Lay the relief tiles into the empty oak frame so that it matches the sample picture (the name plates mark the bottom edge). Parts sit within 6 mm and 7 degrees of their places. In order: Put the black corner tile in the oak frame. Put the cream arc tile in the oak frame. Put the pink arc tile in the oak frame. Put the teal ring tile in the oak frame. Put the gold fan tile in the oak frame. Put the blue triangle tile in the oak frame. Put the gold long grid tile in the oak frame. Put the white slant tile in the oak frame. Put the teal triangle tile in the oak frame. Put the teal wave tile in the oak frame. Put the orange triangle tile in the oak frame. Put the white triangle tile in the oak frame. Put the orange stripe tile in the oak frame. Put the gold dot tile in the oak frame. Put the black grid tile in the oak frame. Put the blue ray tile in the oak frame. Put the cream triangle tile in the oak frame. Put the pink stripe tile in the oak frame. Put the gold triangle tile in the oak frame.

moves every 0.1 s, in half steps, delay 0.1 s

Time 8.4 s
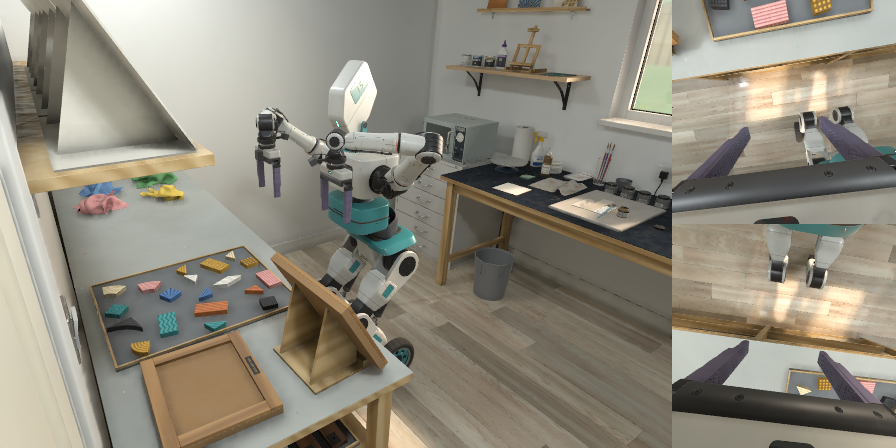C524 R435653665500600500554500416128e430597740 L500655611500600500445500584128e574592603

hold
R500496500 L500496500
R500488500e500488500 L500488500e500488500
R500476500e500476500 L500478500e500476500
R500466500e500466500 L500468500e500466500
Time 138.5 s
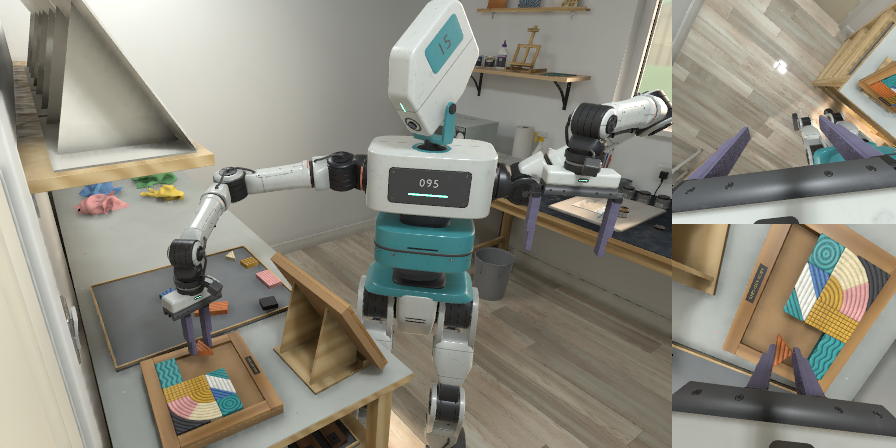C524 R415686468501600501445501417031e428605538 L618608458500600500402500519128e675545506

R489504447499456502500
R492506465499470502500
R495506478499482502500
R497506488499490502500
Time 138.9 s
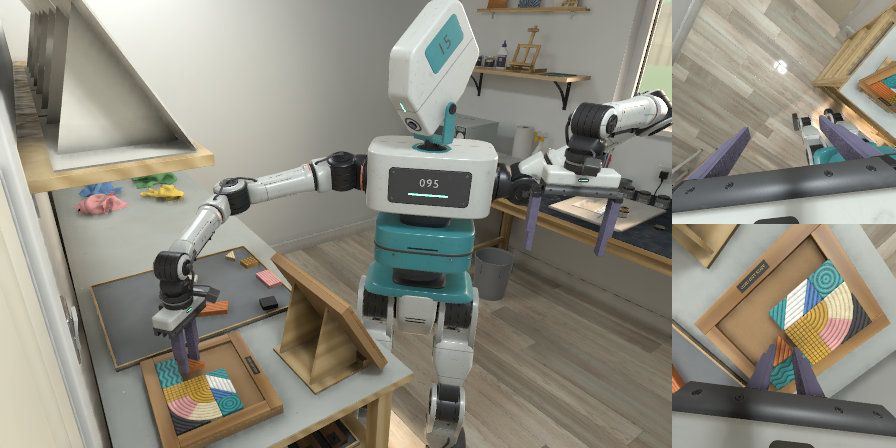C524 R413687458501600501471501404031e431607530 L618608458500600500402500519128e675545506

R498506496
hold
R500502500
hold
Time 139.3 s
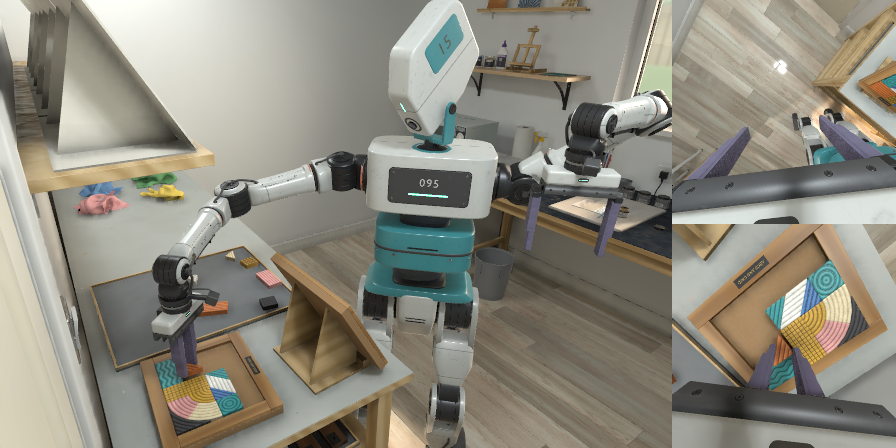C524 R413688456500600500475500403031e432607528 L618608458500600500402500519128e675545506

hold
hold
R502508501
R502514501
R501512498
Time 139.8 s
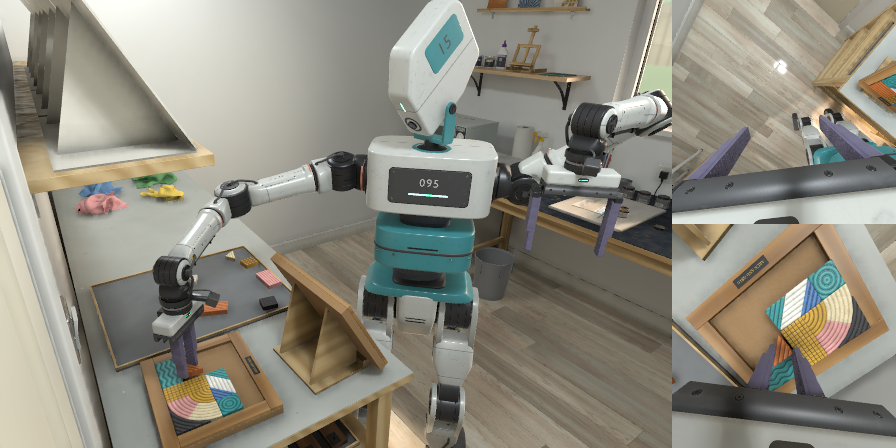C524 R413689457500600500475500403031e432608528 L618608458500600500402500519128e675545506

R501510496
R499508494
R498508496500500500510
R496504499500500500506
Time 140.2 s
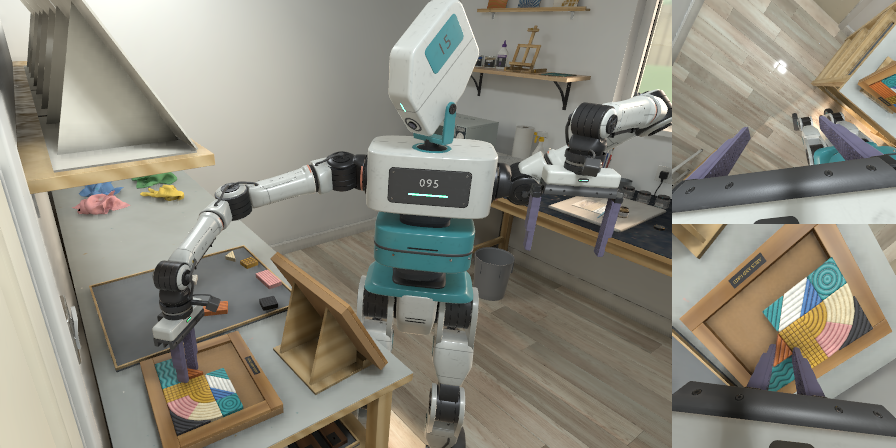C524 R413691456500600500475500403031e432609527 L618608458500600500402500519128e675545506

hold
hold
hold
R500500500
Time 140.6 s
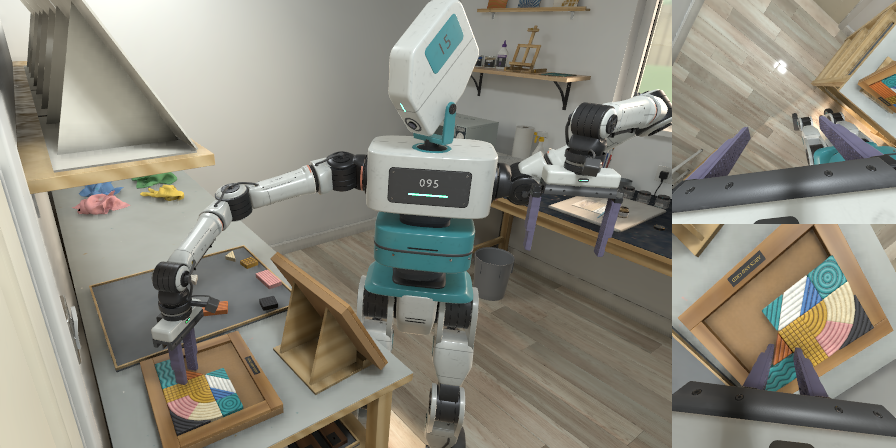C524 R413692456500600500475500403037e432609526 L618608458500600500402500519128e675545506

hold
hold
R494486523500502500507
R487472551500504500500
R477470579500508500500
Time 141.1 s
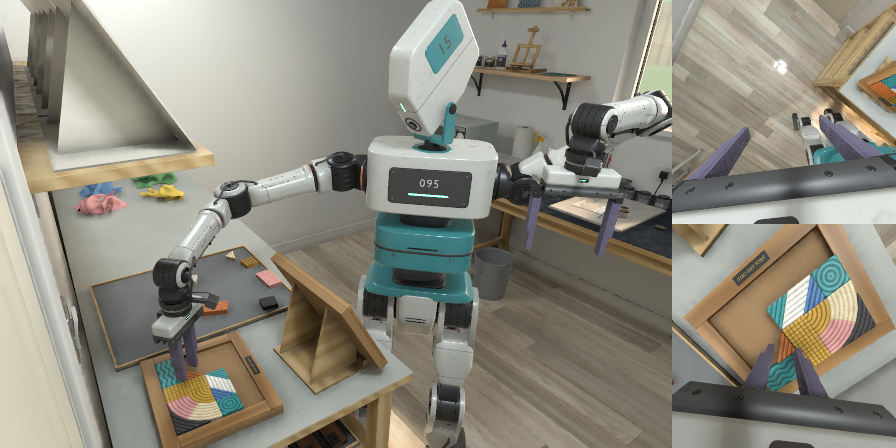C524 R412689459500600500474500404037e431608529 L618608458500600500402500519128e675545506

R473478601500510500500
R471484610500510500500
R471486613501510498500
R470488614501510498500
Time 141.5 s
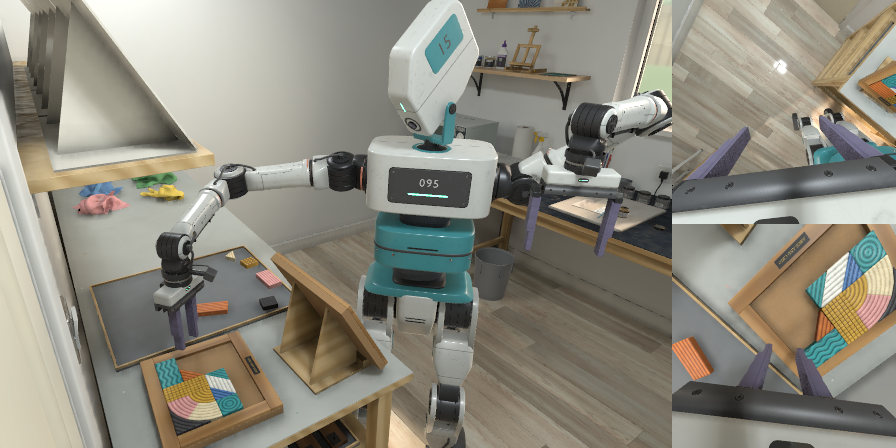C524 R406685481499600500467500406044e426602550 L618608458500600500402500519128e675545506

R470490614501512498500
R470492614501512498500
R469494616501510498500
R469498616501510498500
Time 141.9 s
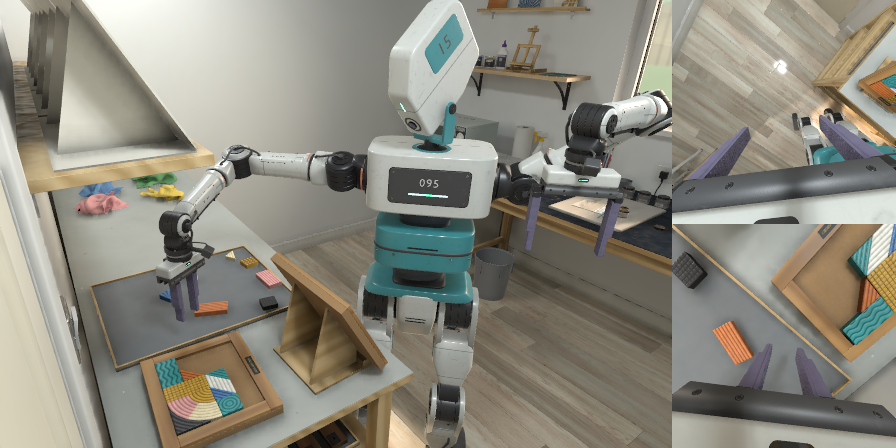C524 R399683507500600500459500409044e428594571 L618608458500600500402500519128e675545506

R470502614500510500500
R470504614500510500500e528472564
R470506614500512500500e527480555
R468510613500512500500e526482547
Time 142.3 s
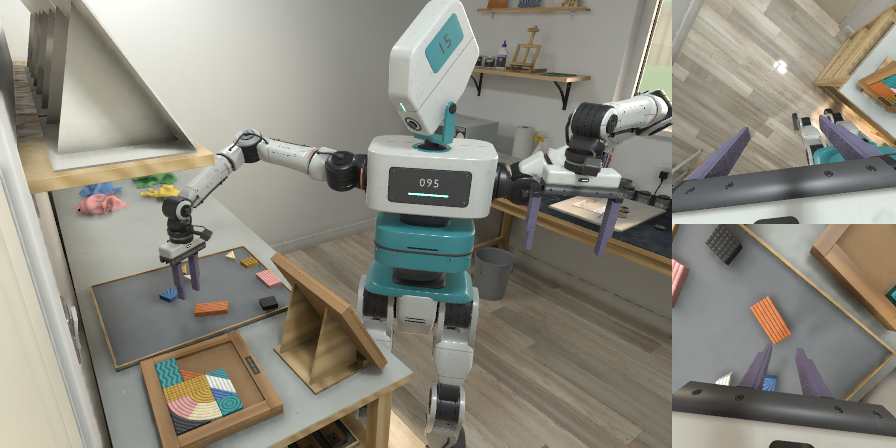C524 R392683533500600500452499412044e434587586 L618608458500600500402500519128e675545506

R470512614501510498500e524488540
R470514614501510498500
R470516611502510501500
R474516597502510501500
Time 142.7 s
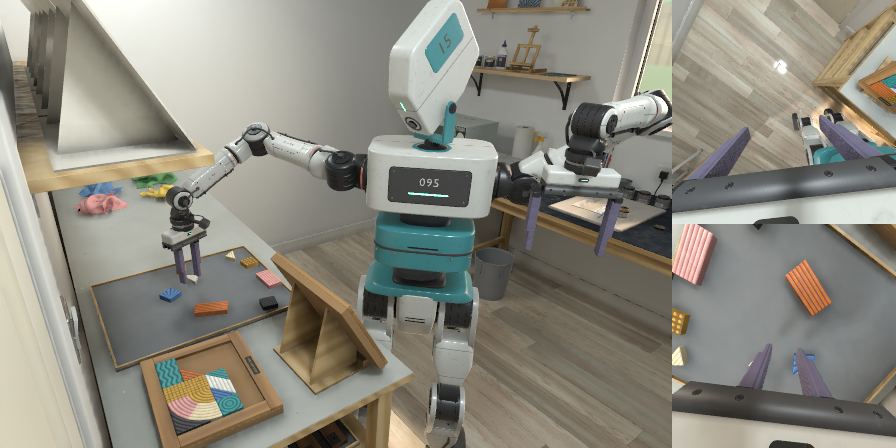C524 R385686558500600500445500417044e439584596 L618608458500600500402500519128e675545506

R479514578500508500500
R485516554500504500500
R491516534502504501500
R495514516
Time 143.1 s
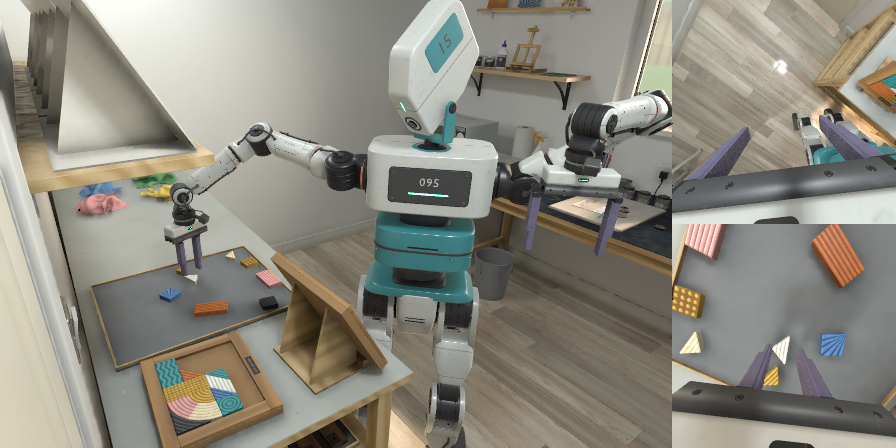C524 R381690574500600500440500420044e441585599 L618608458500600500402500519128e676545506

R497512507
R500508503
R501504498
hold
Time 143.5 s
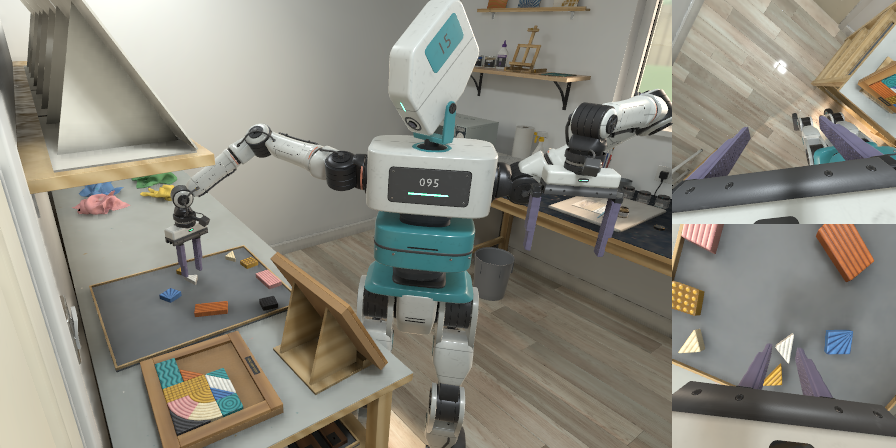C524 R381692575500600500440500420044e441585599 L618608458500600500402500519128e675545506

hold
R500500500
hold
R500502500
R500514500
R500524503e494520498
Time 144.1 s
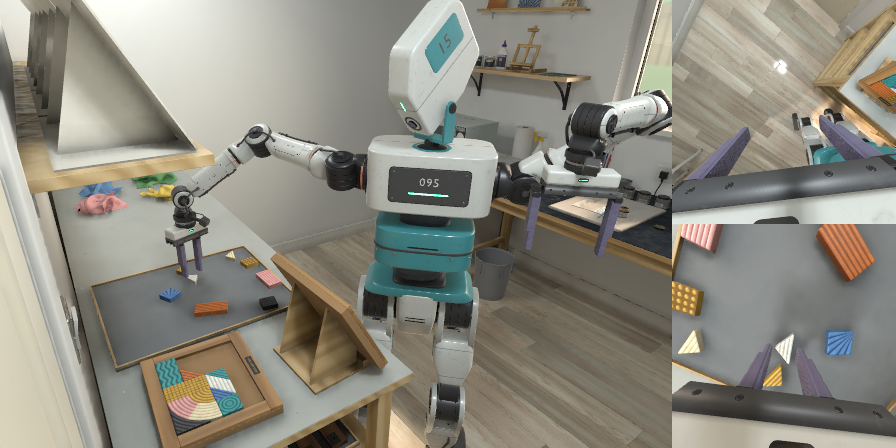C524 R381692575500600500440500420044e441586599 L618608458500600500402500519128e675545506

R499522502e495514496
R499512502500500500500e497508497
R502506501e500502500
hold
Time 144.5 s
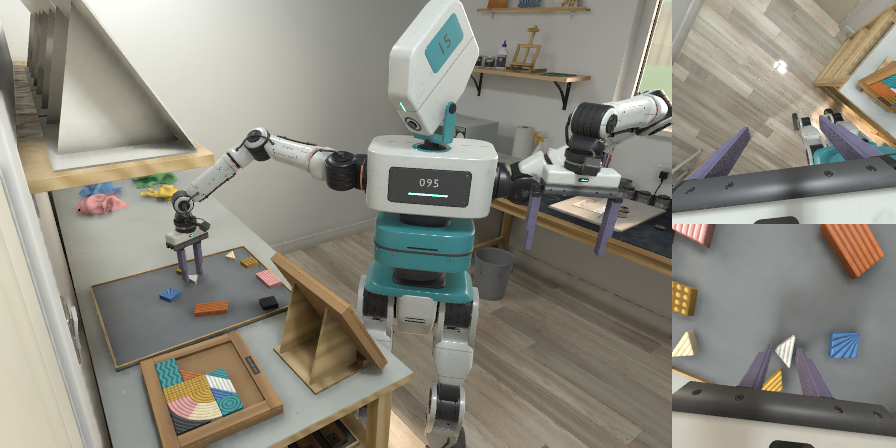C524 R381696576500600500440500420044e440588598 L618608458500600500402500519128e675545506

R500500500
R498498499500500500477
hold
R500500500
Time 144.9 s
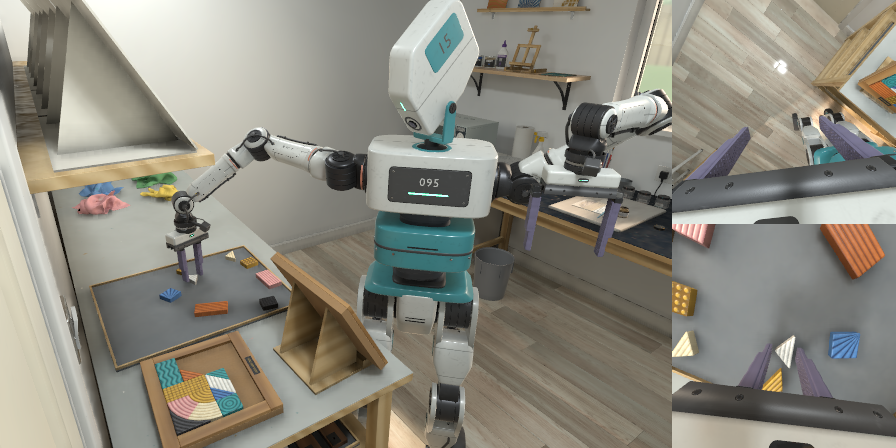C524 R381696575500600500440500420044e440588598 L618608458500600500402500519128e675545506

hold
hold
hold
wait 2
R500476500
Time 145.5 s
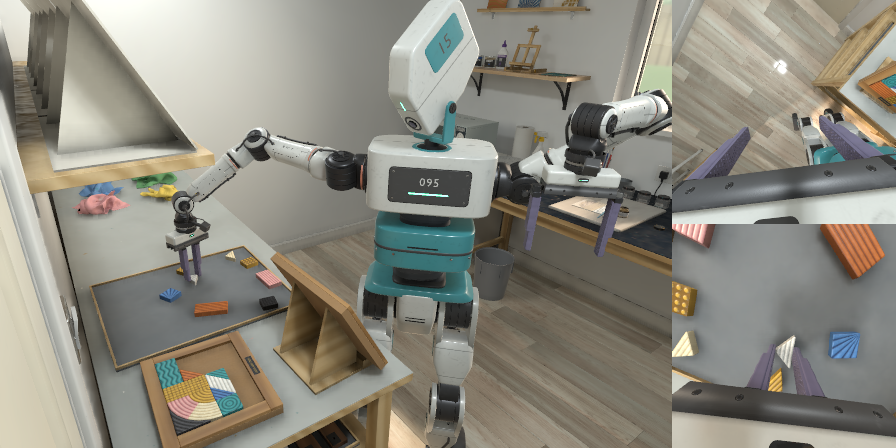C524 R381696576500600500440500420031e440588598 L618608458500600500402500519128e675545506

R503454497
R508450481500498500500
R515460453498494499500
R523478424501492498500
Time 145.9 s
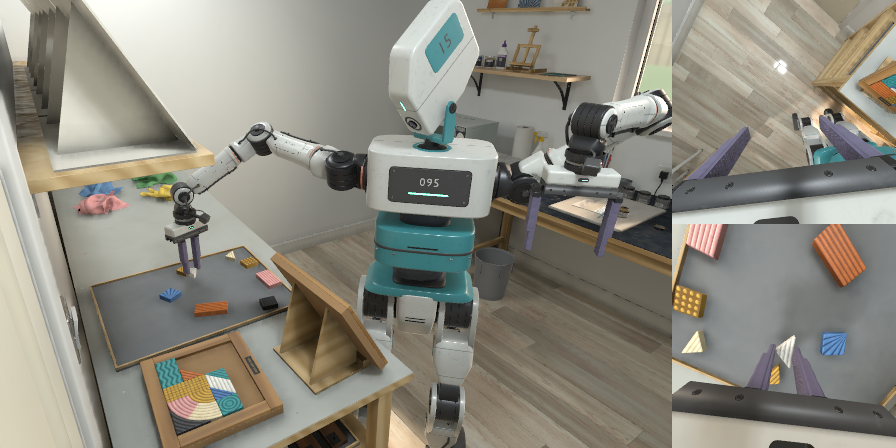C524 R382687572500600500441500419031e442584600 L618608458500600500402500519128e675545506

R529492403500490500500
R532500393500490500500e483508476
R534500391498490499500e478514470
R534500391498488499500e476512463
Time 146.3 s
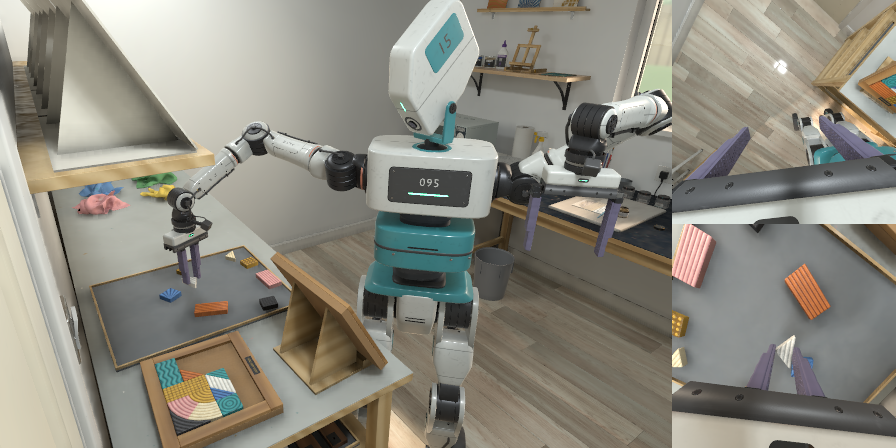C524 R388686550500600500447500415031e439583595 L618608458500600500402500519128e675545506

R534502391500488500500e474516456
R535500389500488500500e472524449
R534500391498490499500
R532500393498490499500
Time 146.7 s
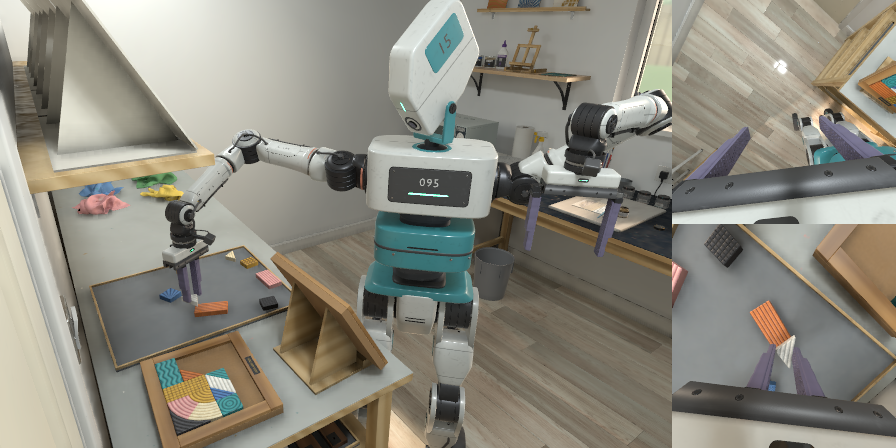C524 R396686526500600500455500411031e433587586 L618608458500600500402500519128e675545506

R535500392500488500500
R534500391499488502500
R534500391499490502500
R534500391500490500500
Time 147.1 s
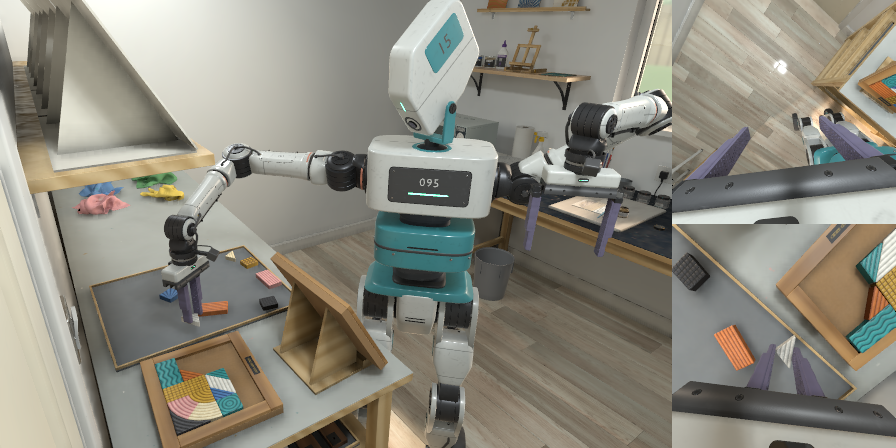C524 R405686499500600500464500407031e427596567 L618608458500600500402500519128e675545506

R532500393500488500500
R531500394499488502500
R530500401499490502500
R527502419497492500500e506514428
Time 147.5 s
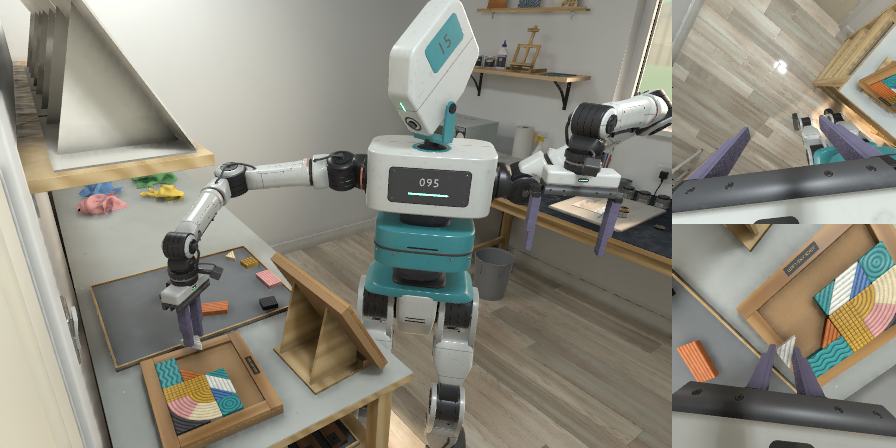C524 R411686478500600500471501404031e426602552 L618608458500600500402500519128e675545506

R519502435497494500500
R512504456499496502500
R508506473
R503506487500498500500
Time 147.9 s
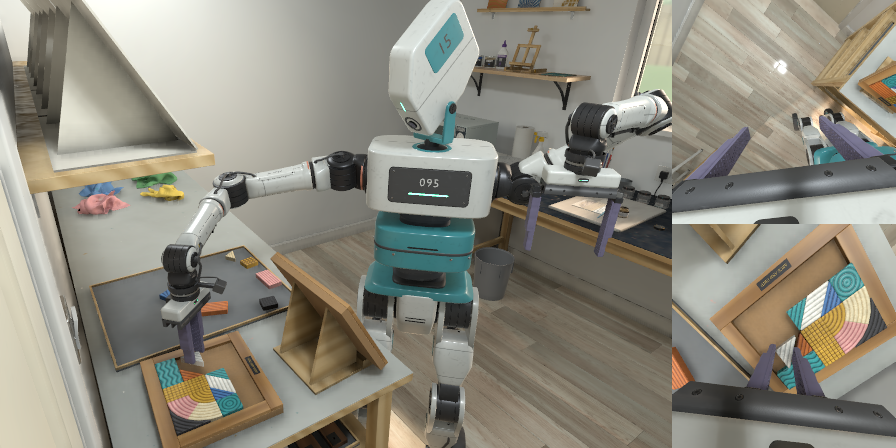C524 R415687465500600500475500403031e429605538 L618608458500600500402500519128e675545506

R501506496
hold
R500502500
hold
hold
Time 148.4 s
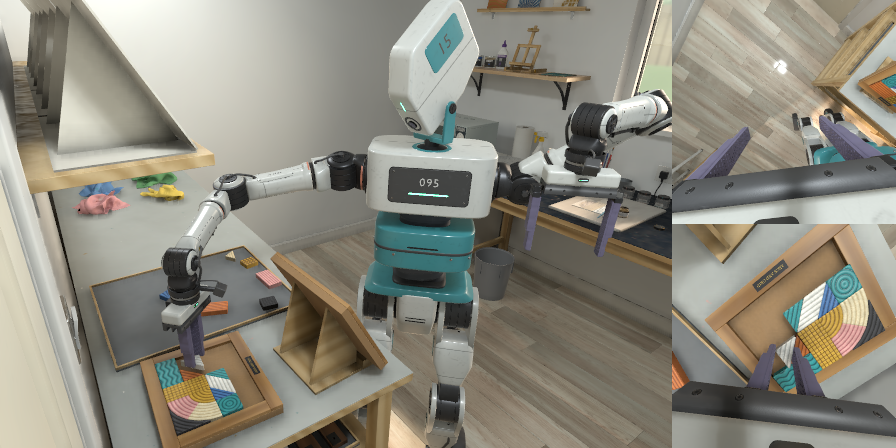C524 R415688464500600500475500403031e429606537 L618608458500600500402500519128e675545506

R500508500
R501514498
R501514498
R498510499
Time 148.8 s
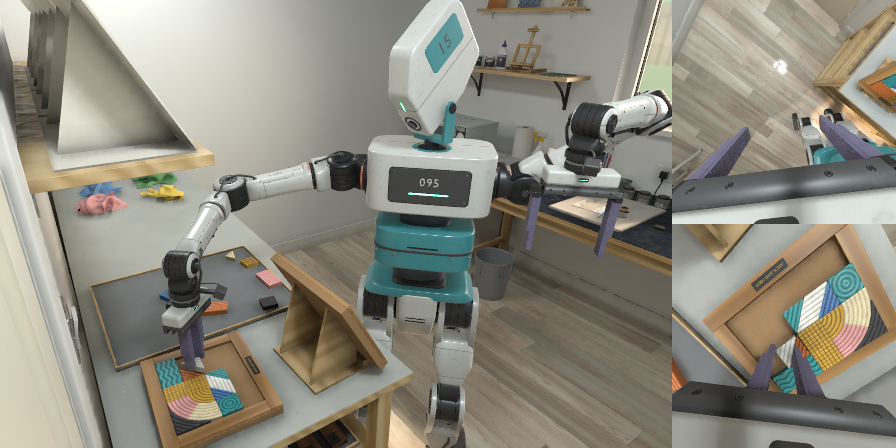C524 R415690464500600500475500403031e429607536 L618608458500600500402500519128e675545506

R497508497
R495508496500500500510
R495506496500500500506
R498502499
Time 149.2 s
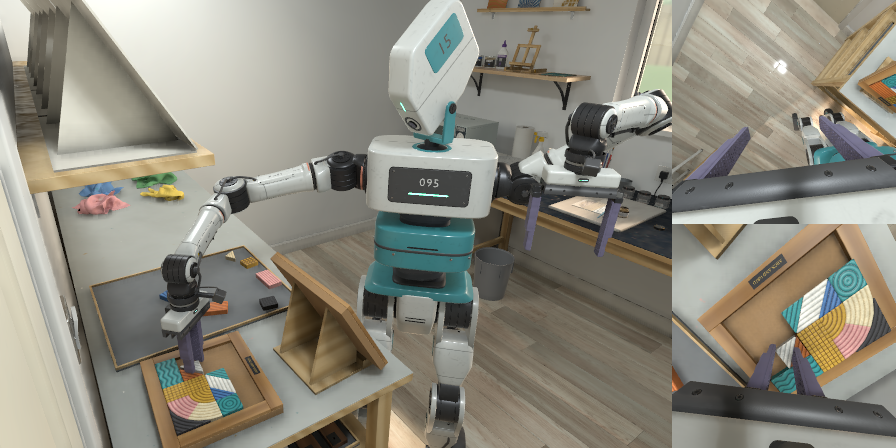C524 R414691464500600500475500403031e429607535 L618608458500600500402500519128e675545506

hold
hold
hold
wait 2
R497488523500512500540
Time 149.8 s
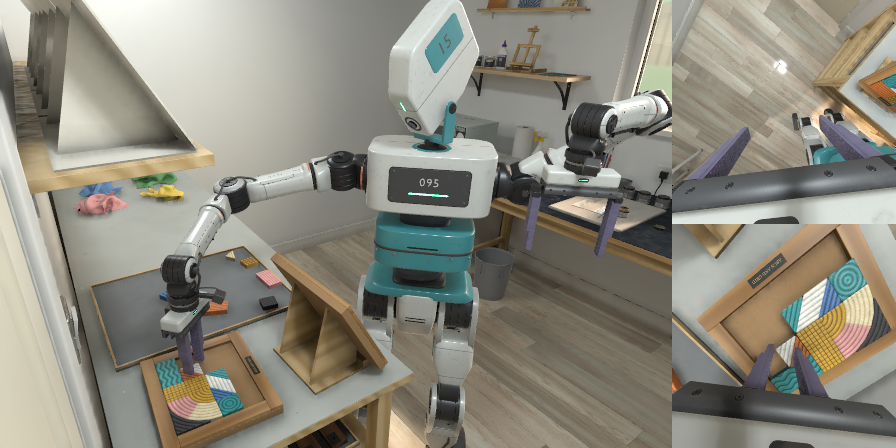C524 R414692464500600500475500403037e429607535 L618608458500600500402500519128e675545506

R494478552500524500540
R489484581500536500540
R488496601500548500540
R488500611498552499540
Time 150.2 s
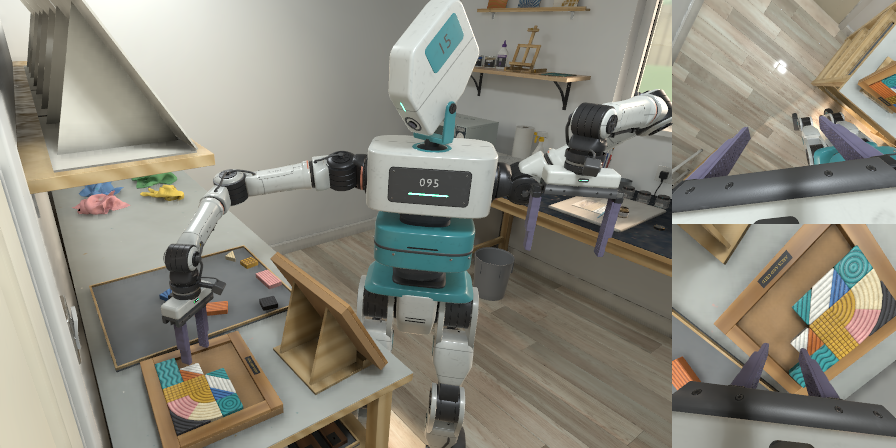C524 R413688474500600500459500409067e427604546 L618608458500600500402500519128e675545506

R488500614500554497500
R487500615501554498500
R488500614501552498500
R488500614501554498500
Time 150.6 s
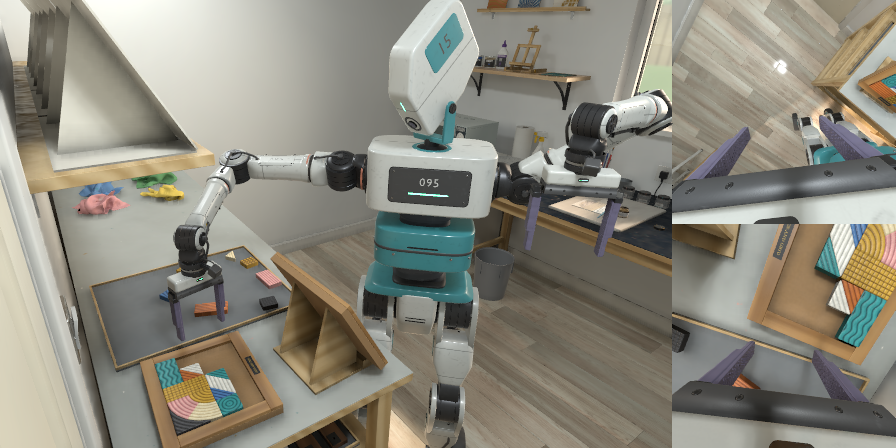C524 R410689499499600500426499433107e427595568 L618608458500600500402500519128e675545506

R486500610501552498500e527460575
R489502597501544498500e527468563
R491504578500536500500e524474547
R495508555501526498500
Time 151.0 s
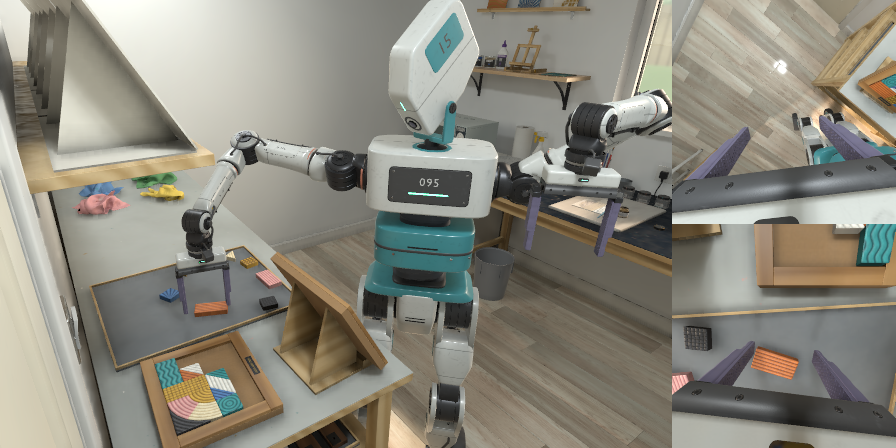C524 R407689523500600500406500466107e433586585 L618608458500600500402500519128e675545506

R495512535501516498500
R496514517500508500500
R499510507
R500506503
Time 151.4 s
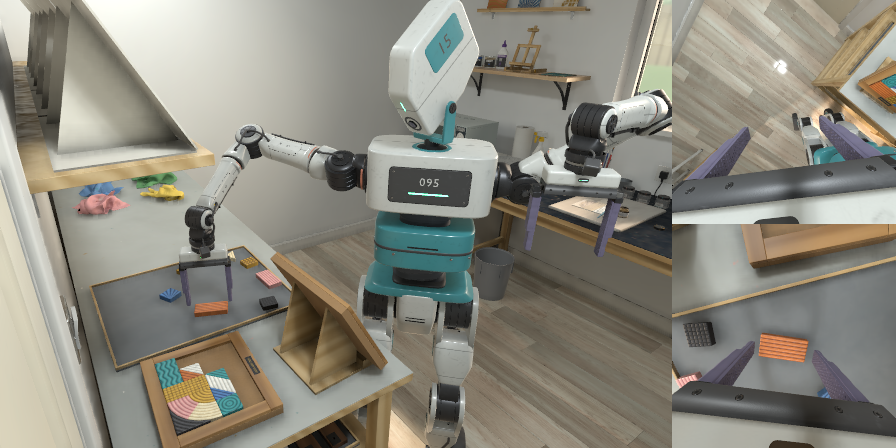C524 R407691532500600499402500480107e435584589 L618608458500600500402500519128e675545506

hold
R500502500
hold
hold
hold
